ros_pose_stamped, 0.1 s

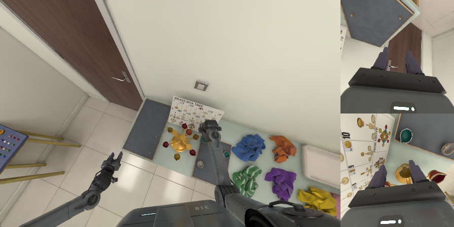R 377 -273 184, 0 1 -100, -100 -5 0, 63. L 273 361 240, 67 0 -74, 0 100 0, 47. Base. Head -6 69. Camera 216 -6 1078, 36 -4 -93, -10 -99 0
right_pose: {position: {x: 0.3766, y: -0.2730, z: 0.1844}, orientation: {x: -0.723, y: 0.691, z: 0.003, w: 0.001}}
right_gripper: {position: 0.0625}
left_pose: {position: {x: 0.2726, y: 0.3607, z: 0.2397}, orientation: {x: 0.000, y: 0.933, z: -0.001, w: 0.360}}
left_gripper: {position: 0.0473}
base: {forward: 0.0000, left: 0.0000, turn_left: 0.000}
head: {pan: -0.101, tilt: 1.200}

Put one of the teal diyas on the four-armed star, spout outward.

right_pose: {position: {x: 0.3613, y: -0.3019, z: 0.1424}, orientation: {x: -0.678, y: 0.735, z: -0.002, w: 0.001}}
left_pose: {position: {x: 0.2727, y: 0.3608, z: 0.2399}, orientation: {x: 0.001, y: 0.933, z: -0.001, w: 0.360}}
base: {forward: -0.0001, left: -0.0001, turn_left: 0.000}
head: {pan: -0.098, tilt: 1.200}
